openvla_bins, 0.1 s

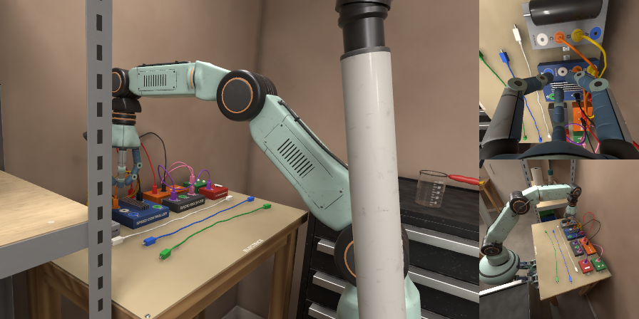R -314 56 842, -10 99 12, -36 -15 92, 23, tips 0 -19 147, 17 10 147, -17 9 147. Base. Camera 356, 8 -98 -19

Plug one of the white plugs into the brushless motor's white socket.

133 130 121 114 150 129 40 128 128 128 128 128 128 128 128 128 128 128 128
